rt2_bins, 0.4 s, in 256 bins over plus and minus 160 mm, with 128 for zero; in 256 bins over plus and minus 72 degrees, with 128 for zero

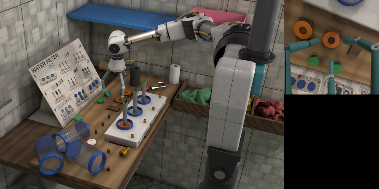R 588 -519 834, 0 0 -100, 17 99 0, 69, tips 0 -40 199, 35 20 200, -36 20 199. Base. Camera -25 849 1702, 29 -82 -50, -93 -36 5

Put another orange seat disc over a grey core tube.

0 128 128 114 128 128 128 154 128 128 128 128 128 128 128 128 128 128 128 128
